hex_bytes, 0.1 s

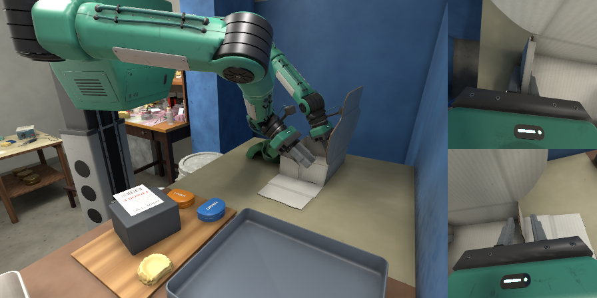R 251 317 682, 66 58 -48, -59 1 -81, 32. L 401 376 862, 36 89 -29, -63 0 -78, 9. Base. Camera 396, -1 37 93, 100 3 0

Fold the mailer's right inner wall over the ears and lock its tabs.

81A8727AD81F722811951802804800800800800EFA800800800
